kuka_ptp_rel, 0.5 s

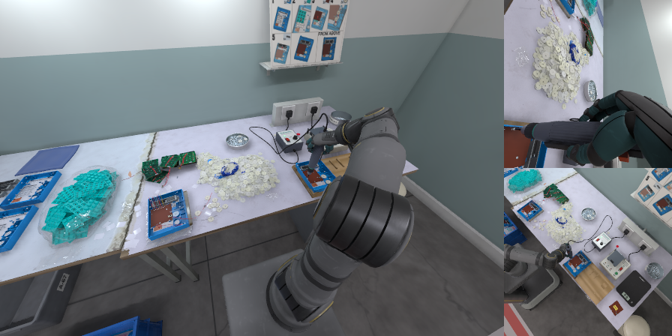R joints 76 -1 24 101 47 70 -124, 399 -231 190, 36 -28 -89, 64 77 2, 31, tips 13 14 105, 20 58 105, 6 59 106. Torso joints 339. Base. Head -17 45. Camera 17 134 573, 68 -21 -71, -29 -96 0

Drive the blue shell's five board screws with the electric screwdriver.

GRIP(16.4)
